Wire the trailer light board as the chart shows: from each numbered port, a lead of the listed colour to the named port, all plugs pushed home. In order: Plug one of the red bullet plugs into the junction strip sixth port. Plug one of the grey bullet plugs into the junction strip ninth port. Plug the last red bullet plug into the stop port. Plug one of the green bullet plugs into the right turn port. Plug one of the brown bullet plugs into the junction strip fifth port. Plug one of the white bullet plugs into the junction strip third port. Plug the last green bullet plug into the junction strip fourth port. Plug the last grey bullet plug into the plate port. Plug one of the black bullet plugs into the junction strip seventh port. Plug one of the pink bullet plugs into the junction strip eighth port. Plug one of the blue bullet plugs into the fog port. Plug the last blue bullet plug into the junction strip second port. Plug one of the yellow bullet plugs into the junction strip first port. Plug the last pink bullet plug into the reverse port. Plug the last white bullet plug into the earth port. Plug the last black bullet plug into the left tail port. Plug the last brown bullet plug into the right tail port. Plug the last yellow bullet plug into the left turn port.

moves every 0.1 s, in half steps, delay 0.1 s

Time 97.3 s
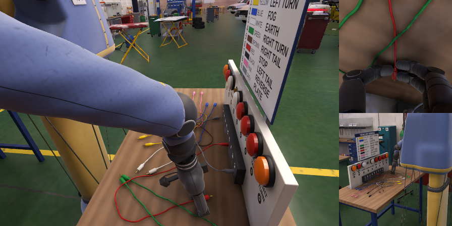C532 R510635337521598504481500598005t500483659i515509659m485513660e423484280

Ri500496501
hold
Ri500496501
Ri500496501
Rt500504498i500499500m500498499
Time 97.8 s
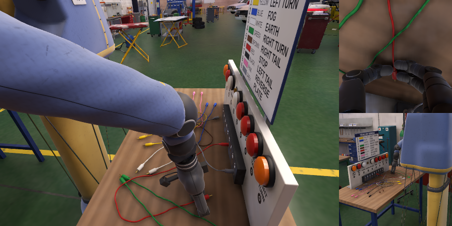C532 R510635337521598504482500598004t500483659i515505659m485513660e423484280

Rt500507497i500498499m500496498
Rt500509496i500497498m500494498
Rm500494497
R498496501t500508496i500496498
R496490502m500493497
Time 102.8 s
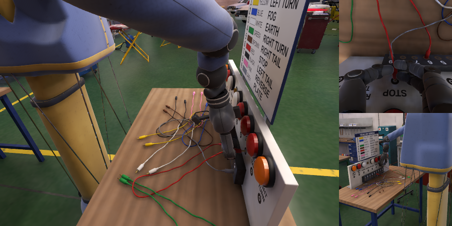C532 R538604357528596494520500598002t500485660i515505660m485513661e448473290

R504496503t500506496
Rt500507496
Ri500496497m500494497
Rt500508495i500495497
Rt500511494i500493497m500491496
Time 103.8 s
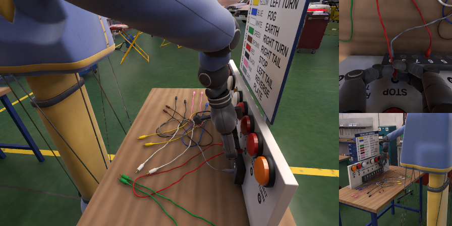C532 R539604357528596494520500598000t500485661i515502659m485513660e449473291

R505496502
R510496502t500523484
R510498502
R513496502
R516496500
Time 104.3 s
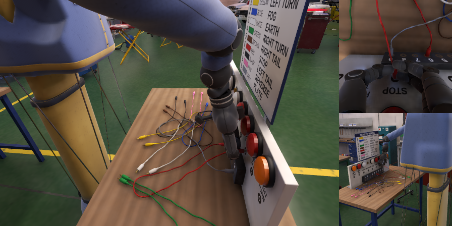C532 R540604357528596494520500598000t500485661i515502659m485513660e450474291

R518498500
R520498499
R516498500
hold
R512498501t500516488i500494494m500487493
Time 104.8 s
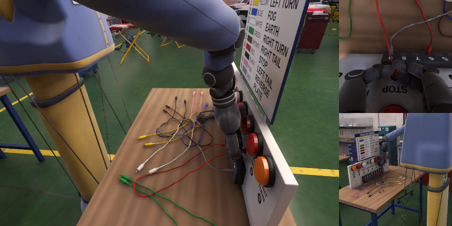C532 R541604357527596494520500598000t500485661i515502659m485512660e451474292

R507498501t500503496i500508499m500499498
R505498502t500493498i500515501m500508500
Rt500492498i500518501m500509500
R499496503t500491500i500516502m500508501
R493492504t500496500i500507501
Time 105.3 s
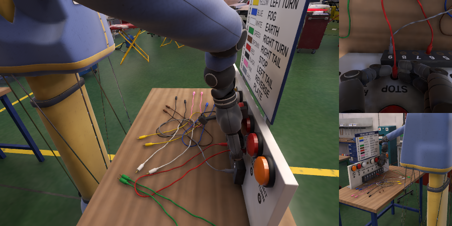C532 R542605357528596495520500598017t500479658i515518660m485519660e451474292

R485488506t500499500i500501500m500503500
R480486506t500501500
R478484505m500501500
R480482504500500500500m500499500e486492491
R486484503e490492494
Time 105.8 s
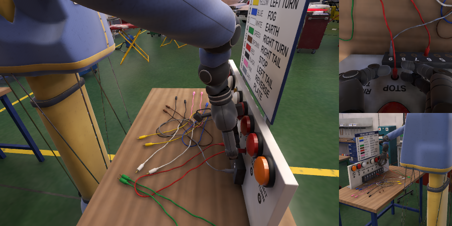C532 R538602357528596494520500598022t500477658i515522660m485522660e448473290

R492488502e494494497
R495492503
hold
R497498504
hold
hold
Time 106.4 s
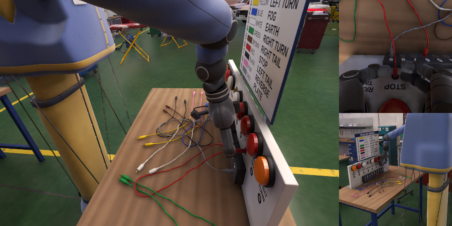C532 R537600357528596494520500598021t500477658i515522660m485521660e447471290

R493496504
R484494504
R463494504500496500500
R440496503500488500500
R421502501498466501500
R413506499496442502500e411508461
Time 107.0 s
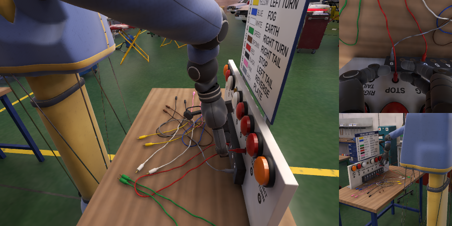C532 R528600358528596496513500599021t500477658i515522660m485521660e437472285

R418508499496428502500e408506463
R428508497496424502500
R434510499498424501500
R434508499497424499500e422504478
R433510497497424499500
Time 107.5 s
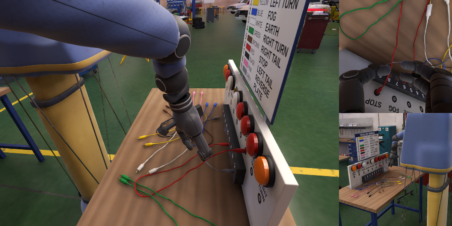C532 R510603357525596509455503589021t500477658i515522660m485521660e420474279

R435510496496424500500
R436512498496424500500e453504489
R436512500496424497500e460498492
R436514498496424497500e463502495
R436514498497424499500e460516494
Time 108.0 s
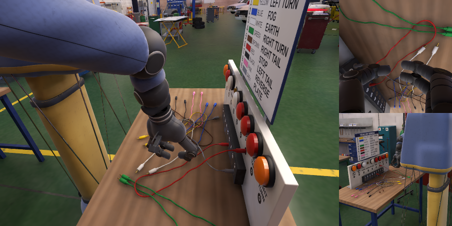C532 R490607356514597522406507533021t500477658i515522660m485521660e404474275

R436514498497426499500
R436514498498426496500
R436516498498424496500
R436516498499424498500
R436516500499424498500
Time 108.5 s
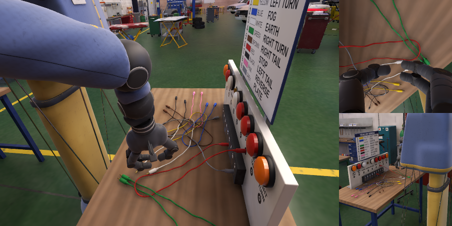C532 R475611356502597525405509472021t500477658i515522660m485521660e398477274

R436518500500424496500e500498500
R434522499500424496500e503500501
R432522500501428497500e498510501
R426530501500444500500e480520497
R428534497500464500500e470524498
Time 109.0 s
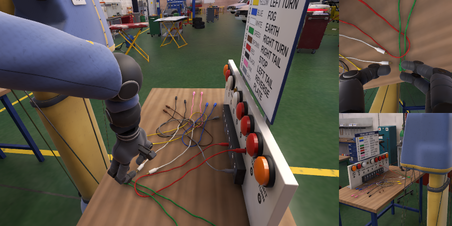C532 R457617355488597522445512417021t500477658i515522660m485521660e398478274

R452528499e478512498
R478516501500496500500e488506499
R495506503
hold
hold
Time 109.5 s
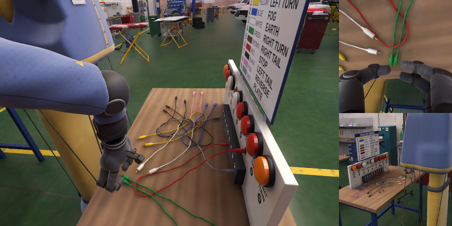C532 R447623354485597520459513409021t500477658i515522660m485521660e395481274

R498496501
hold
R503502505496502502500
R508508511494506506500
R518518520490512512500
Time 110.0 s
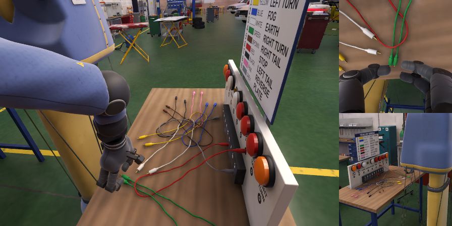C532 R447623354484597520459512410021t500477658i515522660m485521660e396481274

R524528524487518518500
R519530519490514515500
R510526510
R500516504
R496506502
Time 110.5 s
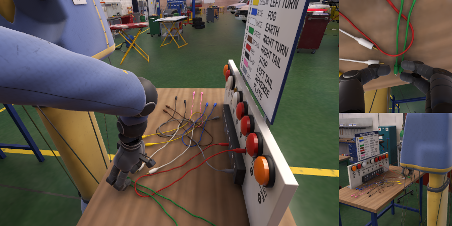C532 R451631358476596514449500414021t500477658i515522660m485521660e415486278

R492500506
R487500509
R477498517e480516497
R467498520e476518497
R460498523
